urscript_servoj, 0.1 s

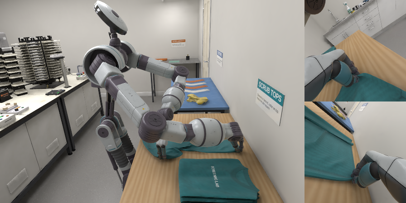R joints 58 40 -61 68 99 -42 -67, 796 -219 23, 23 10 -97, 39 90 18, 0, tips 20 49 153, 31 63 155, 5 61 154. L joints 80 5 -114 106 44 -37 30, 332 -298 25, 0 -1 -100, 1 100 -1, 0, tips 21 -48 153, 31 -64 155, 6 -63 153. Torso joints 558. Base. Camera 436 -1324 763, -13 93 -35, 99 11 -7
servoj([1.0049, 0.6958, -1.0669, 1.1908, 1.7308, -0.7264, -1.1633]) # right
rq_move(255) # right
set_thumb([0.020, 0.049, 0.153]) # right
set_index([0.031, 0.063, 0.155]) # right
set_middle([0.005, 0.061, 0.154]) # right
servoj([1.3979, 0.0892, -1.9978, 1.8451, 0.7747, -0.6473, 0.5320]) # left
rq_move(255) # left
set_thumb([0.021, -0.048, 0.153]) # left
set_index([0.031, -0.064, 0.155]) # left
set_middle([0.006, -0.063, 0.153]) # left
set_torso([0.558])
set_base([0.000, 0.000, 0.0000])

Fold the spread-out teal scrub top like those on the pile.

servoj([1.0059, 0.6940, -1.0651, 1.1878, 1.7328, -0.7283, -1.1651]) # right
set_thumb([0.026, 0.087, 0.136]) # right
set_index([0.028, 0.036, 0.142]) # right
set_middle([0.007, 0.050, 0.148]) # right
servoj([1.4000, 0.0898, -1.9951, 1.8506, 0.7754, -0.6515, 0.5344]) # left
set_thumb([0.026, -0.084, 0.137]) # left
set_index([0.028, -0.038, 0.143]) # left
set_middle([0.007, -0.053, 0.148]) # left
set_base([0.000, 0.000, -0.0002])
